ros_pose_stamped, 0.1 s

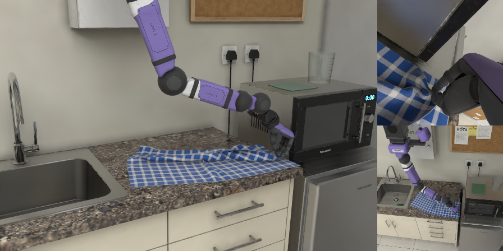R 517 -140 941, -3 0 -100, 99 -14 -3, 0, tips 16 42 122, 22 55 121, 5 42 120, -13 47 120, -28 50 106. Base. Camera -479 -1159 1451, 48 83 -28, 87 -50 1
pose: {position: {x: 0.5171, y: -0.1399, z: 0.9412}, orientation: {x: -0.755, y: -0.655, z: 0.012, w: 0.010}}
gripper: {position: 0.0000}
thumb: {thumb_x: 0.0158, thumb_y: 0.0425, thumb_z: 0.1218}
index: {index_x: 0.0224, index_y: 0.0548, index_z: 0.1211}
middle: {middle_x: 0.0046, middle_y: 0.0418, middle_z: 0.1202}
ring: {ring_x: -0.0126, ring_y: 0.0475, ring_z: 0.1196}
little: {little_x: -0.0282, little_y: 0.0503, little_z: 0.1063}
base: {forward: 0.0000, left: 0.0000, turn_left: 0.000}

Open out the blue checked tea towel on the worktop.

pose: {position: {x: 0.5165, y: -0.1104, z: 0.9792}, orientation: {x: -0.744, y: -0.668, z: 0.012, w: -0.012}}
gripper: {position: 0.0001}
thumb: {thumb_x: 0.0226, thumb_y: 0.0822, thumb_z: 0.0930}
index: {index_x: 0.0185, index_y: 0.0290, index_z: 0.1079}
middle: {middle_x: 0.0055, middle_y: 0.0345, middle_z: 0.1162}
ring: {ring_x: -0.0126, ring_y: 0.0482, ring_z: 0.1196}
little: {little_x: -0.0281, little_y: 0.0501, little_z: 0.1066}
base: {forward: -0.0002, left: -0.0001, turn_left: 0.000}
